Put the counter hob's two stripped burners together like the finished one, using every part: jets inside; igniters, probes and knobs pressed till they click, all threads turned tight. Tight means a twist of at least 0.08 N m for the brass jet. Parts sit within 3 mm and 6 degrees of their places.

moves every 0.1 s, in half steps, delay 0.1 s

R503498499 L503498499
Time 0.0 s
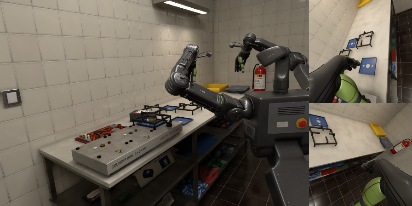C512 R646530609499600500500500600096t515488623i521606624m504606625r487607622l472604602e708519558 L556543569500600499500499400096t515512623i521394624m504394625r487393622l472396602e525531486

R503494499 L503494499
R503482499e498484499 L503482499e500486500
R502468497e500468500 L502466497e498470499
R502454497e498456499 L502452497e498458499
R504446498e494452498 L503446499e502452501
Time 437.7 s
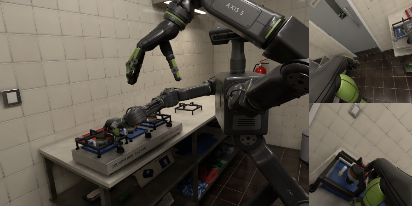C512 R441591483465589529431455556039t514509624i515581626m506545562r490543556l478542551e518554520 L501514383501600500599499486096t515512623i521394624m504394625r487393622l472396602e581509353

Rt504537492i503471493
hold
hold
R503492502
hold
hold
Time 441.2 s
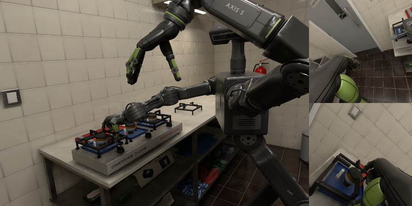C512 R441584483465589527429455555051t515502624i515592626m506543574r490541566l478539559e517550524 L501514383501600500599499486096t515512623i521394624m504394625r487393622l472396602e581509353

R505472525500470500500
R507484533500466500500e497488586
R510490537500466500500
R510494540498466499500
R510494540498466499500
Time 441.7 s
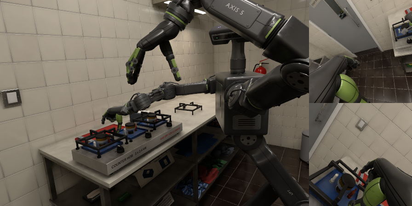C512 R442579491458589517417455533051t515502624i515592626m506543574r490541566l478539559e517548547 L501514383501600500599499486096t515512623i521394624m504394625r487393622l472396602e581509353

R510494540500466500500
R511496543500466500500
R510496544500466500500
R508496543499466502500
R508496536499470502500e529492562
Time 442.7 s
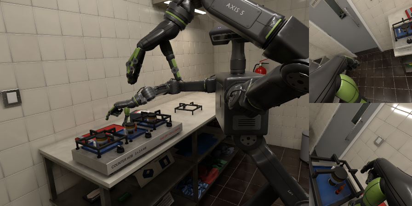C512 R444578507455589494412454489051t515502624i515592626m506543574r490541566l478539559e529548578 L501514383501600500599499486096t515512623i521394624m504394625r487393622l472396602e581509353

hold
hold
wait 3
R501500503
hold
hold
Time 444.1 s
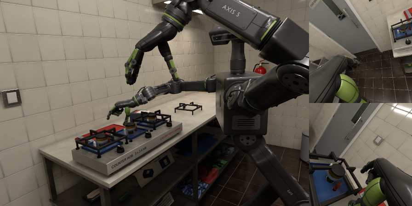C512 R446578514455589496411455491051t515502624i515592626m506543574r490541566l478539559e536548587 L499515389501600501599499483096t515512623i521394624m504394625r487393622l472396602e578509360

B490459460
B488452453
B486446447
B485442443
B483437438
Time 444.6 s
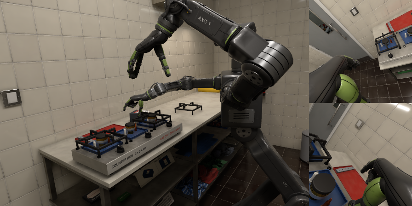C512 R465578563455589503411455507051t515502624i515592626m506543574r490541566l478539559e567548620 L497514431501600500594499467096t515512623i521394624m504394625r487393622l472396602e568509390

B483435436
R504496500 B482432433
B481431432
B481432433
B482434435
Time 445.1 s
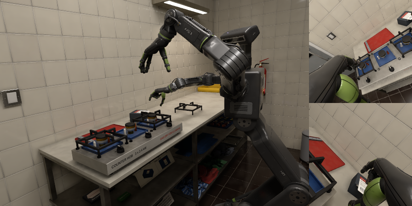C512 R506578626457589514415455528051t515502624i515592626m506543574r490541566l478539559e620548657 L505514490501600499584499445096t515512623i521394624m504394625r487393622l472396602e564509433

B483437438
B484441441
B486445446
B488450451
B490457458
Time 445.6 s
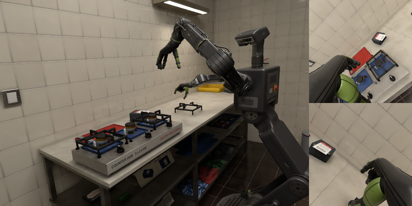C512 R556578672461589523424454546051t515502624i515592626m506543574r490541566l478539559e670548677 L525514539501600499570499428096t515512623i521394624m504394625r487393622l472396602e569509470

B491465465
B493473473
B496481482
B498490490
hold
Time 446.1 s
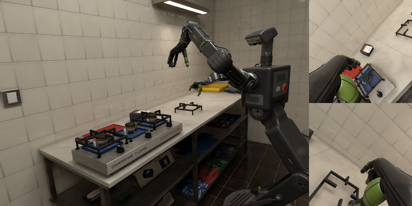C512 R583578690463589527429454554051t515502624i515592626m506543574r490541566l478539559e693548682 L538514561500600499562499421096t515512623i521394624m504394625r487393622l472396602e574509485

hold
hold
hold
hold
hold
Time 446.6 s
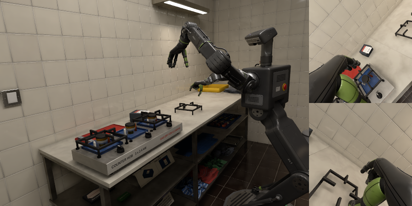C512 R582578689464589527429455554051t515502624i515592626m506543574r490541566l478539559e693548682 L537515561501600499562499421096t515512623i521394624m504394625r487393622l472396602e574509485

hold
hold
hold
R503514499t500499500i500501500
R503532499
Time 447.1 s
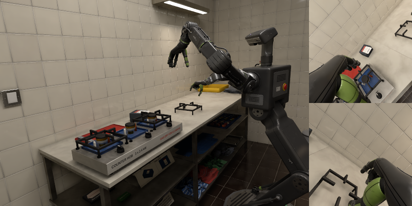C512 R582578690464589528429454554051t515502624i515592626m506543574r490541566l478539559e693549682 L537514561501600499562499421096t515512623i521394624m504394625r487393622l472396602e574509485

R503550499
R503560499
R501562498
R501556498e494528494
R501540498
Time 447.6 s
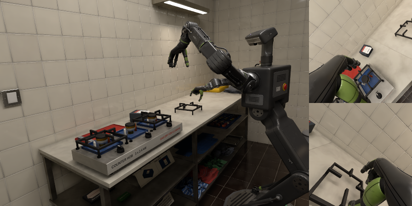C512 R582593690464589527429455554052t515501624i515593626m506543574r490541566l478539559e693557680 L537514561501600499562499421096t515512623i521394624m504394625r487393622l472396602e574509485

R503528499
R503514499
hold
hold
R504506500
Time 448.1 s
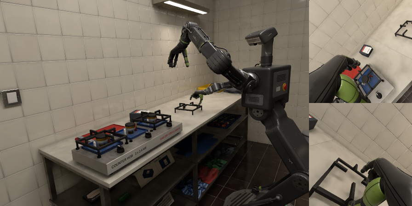C512 R582598690464589528429454554052t515501624i515593626m506543574r490541566l478539559e693560680 L537514561501600499562499421096t515512623i521394624m504394625r487393622l472396602e574509485

R503516502500502500500
R503524502500504500500
R502526501
R502528501
R503530499
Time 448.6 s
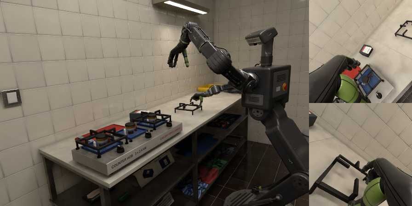C512 R582604690464589528430454555052t515501624i515593626m506543574r490541566l478539559e692563679 L537514561501600499562499421096t515512623i521394624m504394625r487393622l472396602e574509485

R503522499
R503516499e497504498
hold
hold
hold
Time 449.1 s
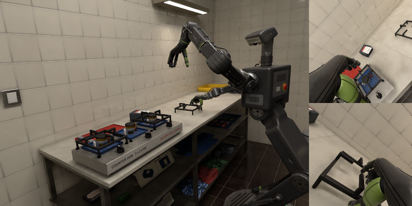C512 R582609690464589528430454555052t515501624i515592626m506543574r490541566l478539559e692565678 L537514561501600499562499421096t515512623i521394624m504394625r487393622l472396602e574509485

Rt500505500i500496500
hold
Rt500505500i500496500
Rt500505500i500496500
Rt500505500i500496500
Rt500505500i500496500
Rt501500500i499500500
Rt501512500i501488500m500500499r500500499l501500499
Rt502524497i502476497m500500497r500500497l501500497
Rt502534494i503467494
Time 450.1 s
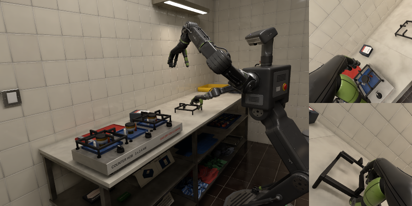C512 R582609690464589528430455555039t515510624i515584626m506544574r490541566l479539559e692565678 L537514561501600499562499421096t515512623i521394624m504394625r487393622l472396602e574509485

Rm500500497r500500497l501500497
R503498499t502535493i503467493m500500497r500500497l500500498
Rm500500497l500500498
Rm500500497r500500497l500500498
hold
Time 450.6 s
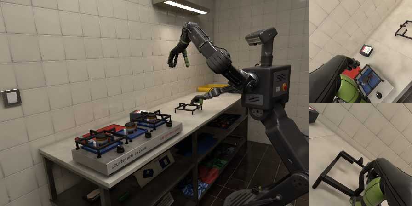C512 R582609690465590527429456555037t515511625i515583625m506544569r490540561l479539555e692565678 L537514561501600499562499421096t515512623i521394624m504394625r487393622l472396602e574509485

R503496499m500500497r500501497l500501498
R503484499
R503468499i503467493m500500497r500501498l500501498
R501448498502502504500 L506496499
R498430496502506504500m500501498r500501498l500501499
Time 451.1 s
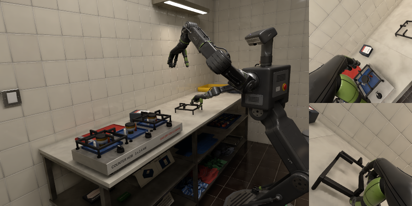C512 R582605690466590527429457556038t514510625i516581626m506544564r490541557l478541552e692563679 L537514562501600499562499421096t515512623i521394624m504394625r487393622l472396602e574509485

R490418489504514505500e476470501
R481416485504522505500e454468494
R471416482504528505500t505536492i502469493r499501499e436470485
R468420479502530504500e430468479
R466416478505530503500e421464471
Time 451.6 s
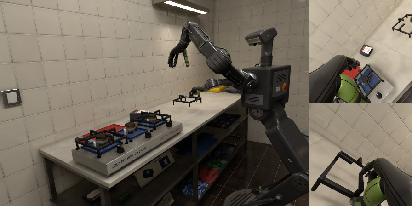C512 R577588687471590533441456567038t514509625i516581626m506545563r490542556l478541551e683556678 L537514561501600499562499421096t515512623i521394624m504394625r487393622l472396602e574509485

R468418479505530503500e426464467
R472422477505528503500e427462462
R475432479503524502500e437466462
R480442483503520502500e447472464
R484450488505516503500e458476469
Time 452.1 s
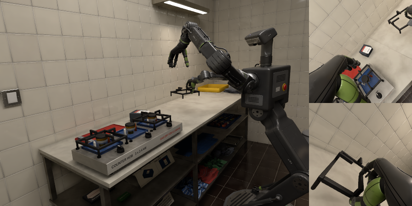C512 R568568682480590540460456580038t516509625i516581626m506545563r490543556l478541551e661545667 L537514561501600499562499421096t515512623i521394624m504394625r487393622l472396602e574509485

R489464491505512503500e468482475
R493472493505508503500e479484482
R499482497505504503500e488490490
Re493498496
R506492499505500503500
